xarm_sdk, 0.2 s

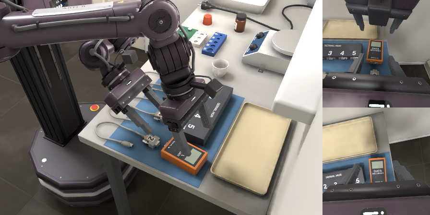R 655 -206 870, 34 -4 -94, -11 -99 0, 84. L 547 -199 863, 81 -8 -59, -9 -100 0, 60. Camera 811 -614 1404, -36 60 -71, 87 48 -3
right.set_servo_cartesian([655.0, -205.9, 869.7, 179.9, -20.0, -6.2])
right.set_gripper_position(649)
left.set_servo_cartesian([547.3, -198.6, 863.0, -179.9, -54.1, -5.5])
left.set_gripper_position(463)

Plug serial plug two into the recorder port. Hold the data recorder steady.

right.set_servo_cartesian([654.9, -205.2, 852.7, 179.9, -20.0, -6.1])
left.set_servo_cartesian([547.8, -198.9, 846.0, -180.0, -54.0, -5.4])
